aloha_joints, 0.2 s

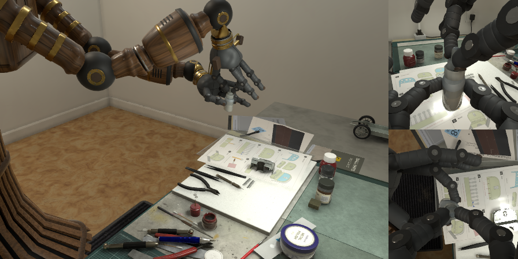R joints 45 -5 73 9 -101 50, 720 -127 936, 28 23 -93, 72 -69 4, 3, tips 0 -13 144, 23 91 139, 0 8 146, -23 91 139. L joints 40 -13 43 71 -61 -1, 717 -117 890, 31 -93 -18, -95 -32 1, 18, tips 0 19 144, 23 -77 145, 0 -17 146, -23 -77 145. Torso joints 729. Camera 431 -1038 1239, 17 89 -42, 98 -19 2
[0.703, -0.231, 0.745, 1.237, -1.070, -0.013, 0.15, 0.000, 0.019, 0.144, 0.023, -0.077, 0.145, 0.000, -0.017, 0.146, -0.023, -0.077, 0.145, 0.792, -0.093, 1.271, 0.162, -1.769, 0.875, 0.02, 0.000, -0.013, 0.144, 0.023, 0.091, 0.139, 0.000, 0.008, 0.146, -0.023, 0.091, 0.139, 0.729]

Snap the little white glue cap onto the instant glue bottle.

[0.702, -0.232, 0.753, 1.237, -1.072, -0.010, 0.03, 0.000, -0.004, 0.133, 0.023, -0.077, 0.145, 0.000, 0.019, 0.127, -0.023, -0.077, 0.145, 0.791, -0.093, 1.268, 0.160, -1.769, 0.875, 0.00, 0.000, -0.008, 0.143, 0.023, 0.091, 0.139, 0.000, -0.001, 0.143, -0.023, 0.091, 0.139, 0.729]
